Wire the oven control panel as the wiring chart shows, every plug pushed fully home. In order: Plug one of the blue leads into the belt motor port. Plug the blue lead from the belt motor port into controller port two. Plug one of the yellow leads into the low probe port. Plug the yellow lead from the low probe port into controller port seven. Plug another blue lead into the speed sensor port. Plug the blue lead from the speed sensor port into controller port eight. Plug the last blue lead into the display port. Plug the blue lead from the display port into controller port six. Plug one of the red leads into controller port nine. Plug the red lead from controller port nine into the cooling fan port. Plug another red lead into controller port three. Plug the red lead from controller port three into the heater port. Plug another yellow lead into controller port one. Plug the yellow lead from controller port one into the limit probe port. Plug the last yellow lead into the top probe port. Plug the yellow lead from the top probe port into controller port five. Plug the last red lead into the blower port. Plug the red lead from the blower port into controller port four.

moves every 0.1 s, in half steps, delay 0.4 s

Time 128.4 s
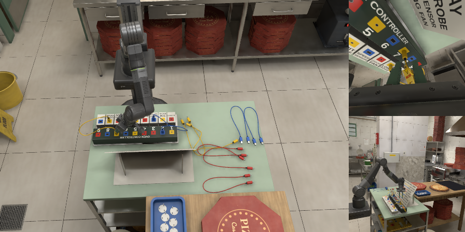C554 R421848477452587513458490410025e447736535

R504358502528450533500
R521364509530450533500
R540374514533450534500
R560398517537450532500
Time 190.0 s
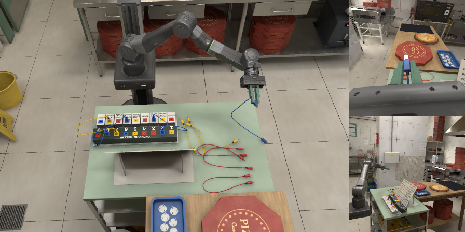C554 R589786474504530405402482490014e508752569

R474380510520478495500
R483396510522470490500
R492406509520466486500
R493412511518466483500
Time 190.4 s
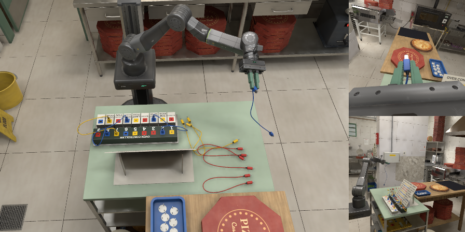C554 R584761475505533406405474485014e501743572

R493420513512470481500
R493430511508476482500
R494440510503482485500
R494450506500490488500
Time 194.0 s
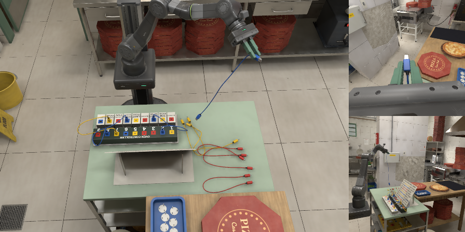C554 R579721479549542423416500446014e481727576

hold
hold
hold
hold
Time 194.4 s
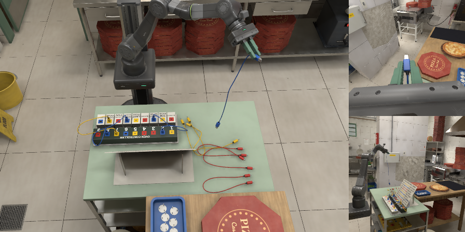C554 R579721479549542423416500446014e481727576

hold
hold
hold
hold
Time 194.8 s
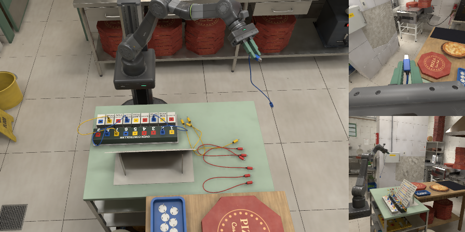C554 R579721479549542423416500446014e481727576

hold
hold
hold
hold
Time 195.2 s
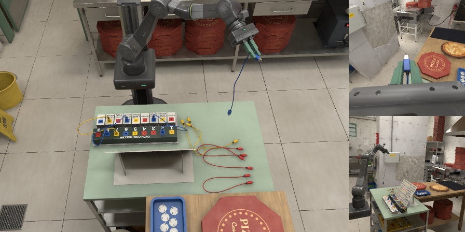C554 R579721479549542423416500446014e481727576

hold
hold
hold
hold
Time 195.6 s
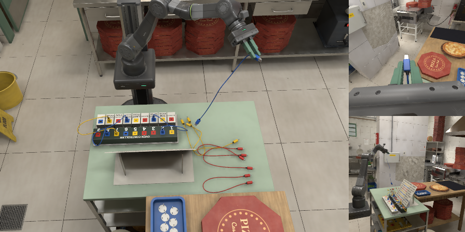C554 R579721479549542423416500446014e481727576

hold
hold
hold
hold
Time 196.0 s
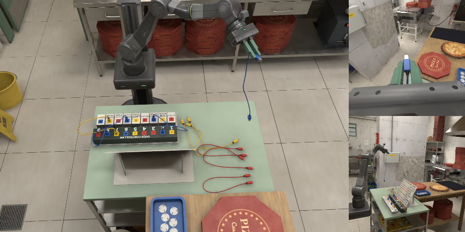C554 R579721479549542423416500446014e481727576

hold
hold
hold
hold
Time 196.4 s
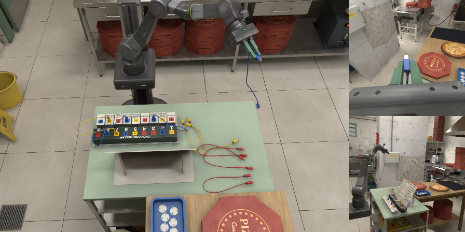C554 R579721479549542423416500446014e481727576

hold
hold
hold
hold
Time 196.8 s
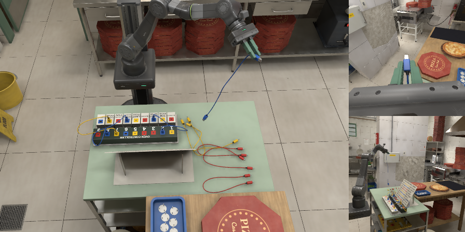C554 R579721479549542423416500446014e481727576

hold
hold
hold
hold
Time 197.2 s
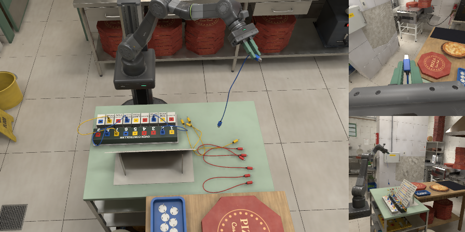C554 R579721479549542423416500446014e481727576

hold
hold
hold
hold
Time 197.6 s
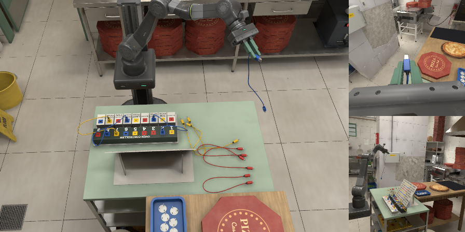C554 R579721479549542423416500446014e481727576

hold
hold
hold
hold
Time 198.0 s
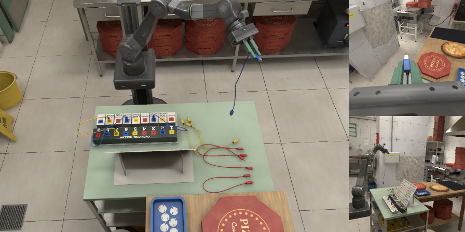C554 R579721479549542423416500446014e481727576

hold
hold
hold
hold
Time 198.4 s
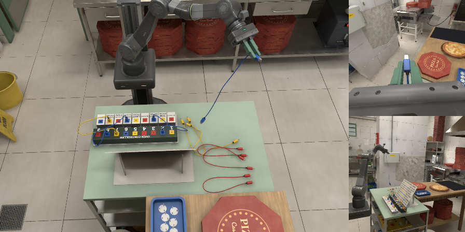C554 R579721479549542423416500446014e481727576

hold
hold
hold
hold
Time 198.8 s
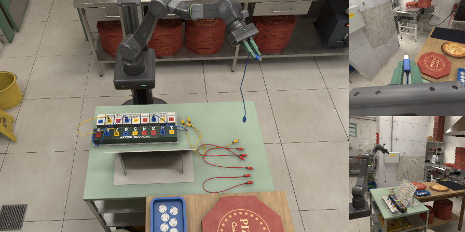C554 R579721479549542423416500446014e481727576

hold
hold
hold
hold
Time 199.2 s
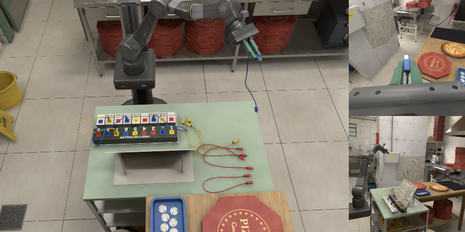C554 R579721479549542423416500446014e481727576

hold
hold
hold
hold
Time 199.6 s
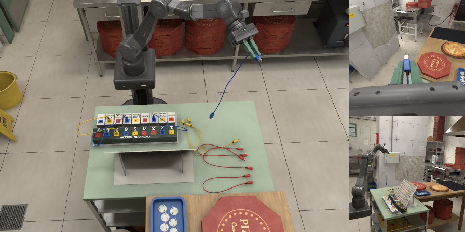C554 R579721479549542423416500446014e481727576

hold
hold
hold
hold
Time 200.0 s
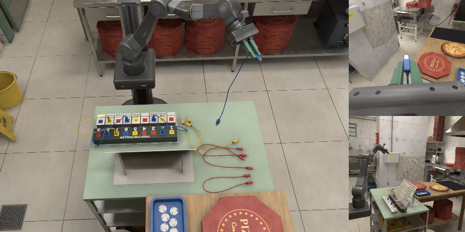C554 R579721479549542423416500446014e481727576

hold
hold
hold
hold
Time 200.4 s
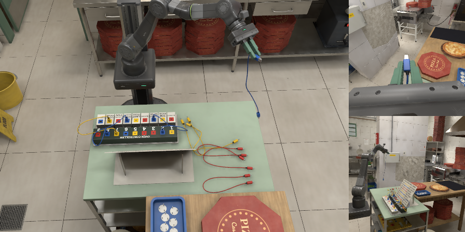C554 R579721479549542423416500446014e481727576

hold
hold
hold
hold
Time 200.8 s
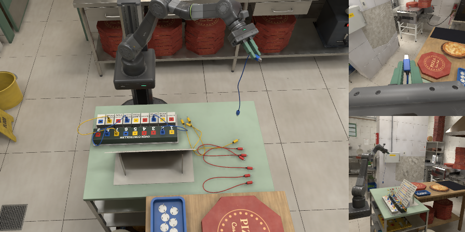C554 R579721479549542423416500446014e481727576

hold
hold
hold
R501498513500498500500
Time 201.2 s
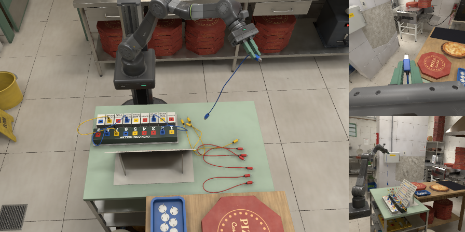C554 R579721479549542423416500446014e481727576

R503502526501496502500
R504524528504496507500
R503548521506498510500
R505562520507498512500
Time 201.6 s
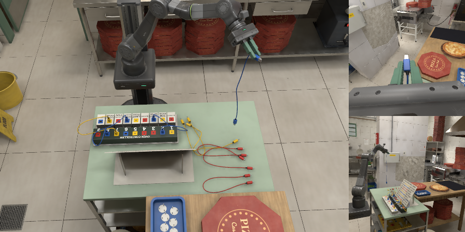C554 R579721479549542423416500446014e481727576

R504562523505496513500
R505562529506494515500
R504562532508494514500
R506562531507496512500
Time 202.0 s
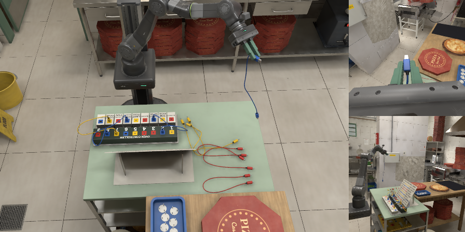C554 R580728484548547426417497444014e480726578

R504562528505496513500
R503564521505498513500
R501560518507498512500
R503544517505498509500
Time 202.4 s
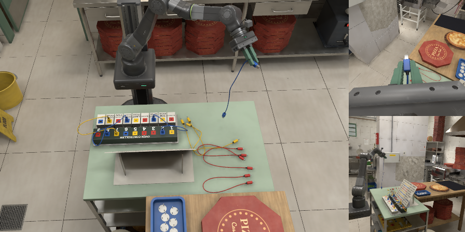C554 R582742490546555430420492441014e479725580

R501526518503496505500
R501518518502496503500
R501516518502498503500
R500520516501498506500
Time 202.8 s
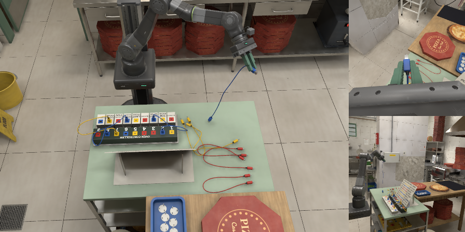C554 R584756494542562433422487439014e481726581

R498520513
R497520511502498503500
R496520514503498505500
R497522511503498505500
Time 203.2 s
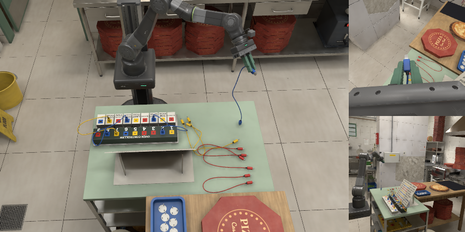C554 R585760498541564435424485437014e481726582

R497524511503498505500
R496528518501498506500
R498528524501498506500
R497516520502498503500
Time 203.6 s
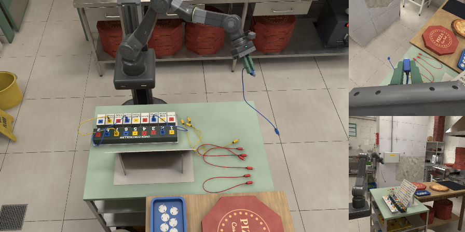C554 R584765500540566437425483436014e481726583

hold
hold
hold
hold
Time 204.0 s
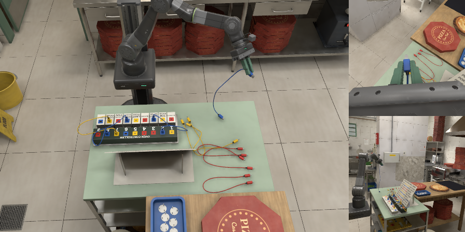C554 R585771504538569438427481434014e482726584

hold
hold
R499498498
hold
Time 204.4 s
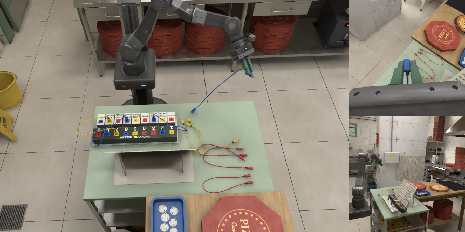C554 R584771504538569439427481434014e482725584

hold
R497498502
hold
hold
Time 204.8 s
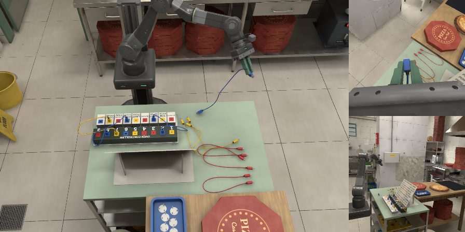C554 R585771504538569439427481434014e482726584

hold
hold
hold
hold
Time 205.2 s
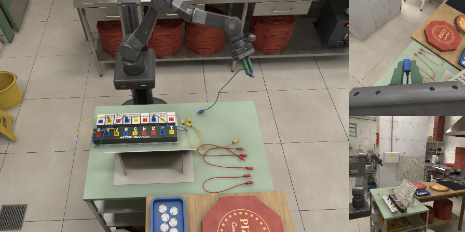C554 R585771504538569439427481434014e482726584

hold
hold
hold
hold
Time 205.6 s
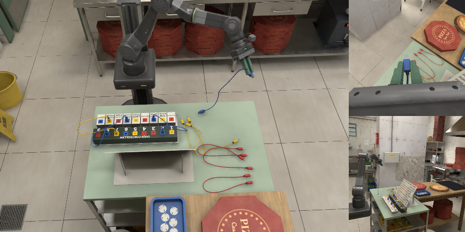C554 R585771504538569439427481434014e482726584

hold
hold
hold
hold
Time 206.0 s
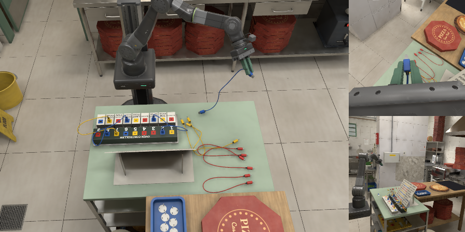C554 R585771504538569439427481434014e482726584

hold
hold
R478498506
R459498509499500503500
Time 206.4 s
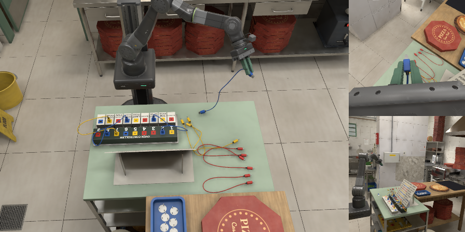C554 R585771504538569439427481434014e482726584

R450496510498502504500
R452498509495504507500
R450500510493506508500
R443498509493508508500
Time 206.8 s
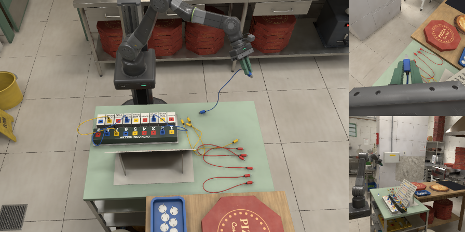C554 R581771505537569438428480434014e478723585

R437498510496510505500
R432498511500510500500
R434498510506510494500
R438496508511510491500
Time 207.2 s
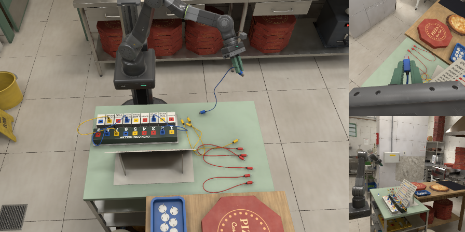C554 R572771507532569435426475437014e473721587

R444492506512510489500
R449484508511508487500
R454458508506506485500
R457430508498504485500
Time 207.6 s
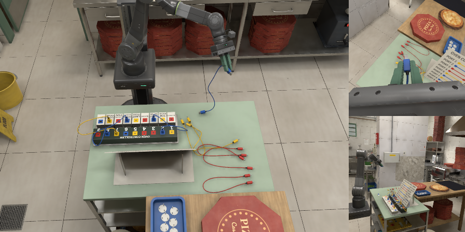C554 R558771509529569434422477442014e463716591

R461418508494502485500
R466418505493500483500
R478426501494500485500
R487436501495500487500
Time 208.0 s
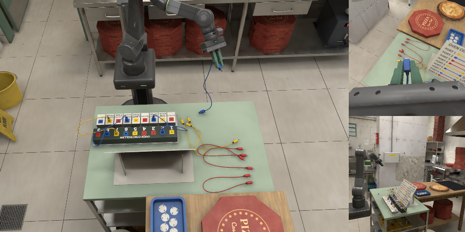C554 R548765511532570436417488446014e452713594

R495448498496500489500
R497456499497500490500
R499466498496500493500
R500472500497500495500
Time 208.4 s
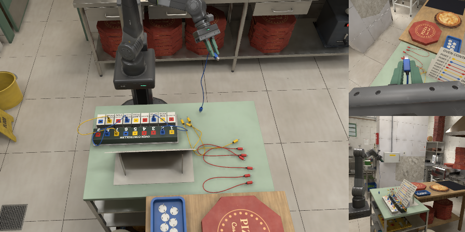C554 R542747512540562432416496446014e440711599

R498478501498500497500
R498484501498500497500
hold
hold
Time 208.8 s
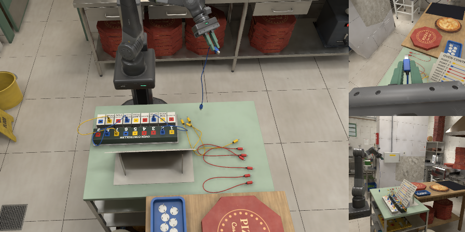C554 R542740511543558431416499446014e439711599

hold
hold
hold
R487498501
